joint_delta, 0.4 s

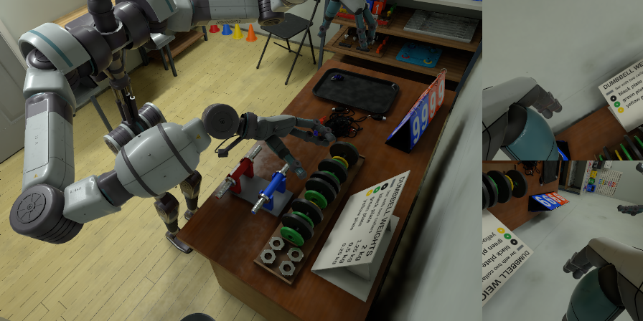R joints 84 44 -69 110 45 -42 -43, 802 -45 491, 93 -4 -37, 0 99 -11, 119, tips 21 -14 152, 30 130 154, 6 130 155. L joints 75 55 -29 105 61 -100 30, 689 382 572, 0 0 -100, -100 0 0, 119, tips 22 14 152, 30 -130 154, 6 -130 154. Torso joints 551. Base. Camera 990 -549 1090, -42 50 -75, 82 56 -9

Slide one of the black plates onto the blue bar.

R527485483438706402501500t500500500i500500500m500500500 B500500500
